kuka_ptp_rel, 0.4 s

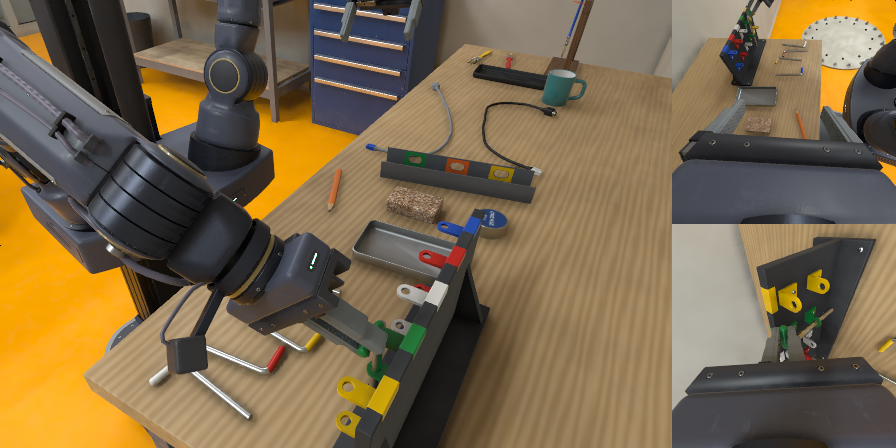R joints 3 38 4 71 17 33 50, 706 -167 1037, 62 44 -64, -66 -14 -74, 10. L joints 25 -7 -10 98 36 90 64, 356 298 1158, 33 -74 -58, -94 -30 -15, 110. Torso joints 481. Camera 850 -385 1378, -51 60 -62, 75 66 2

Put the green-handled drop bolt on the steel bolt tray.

R: PTP_REL {A1 -3.14, A2 -1.97, A3 -2.42, A4 -4.69, A5 -1.80, A6 6.09, A7 4.48}
R: GRIP(0.4)
L: PTP_REL {A1 -0.02, A2 0.07, A3 0.03, A4 -0.05, A5 0.00, A6 -0.04, A7 0.04}
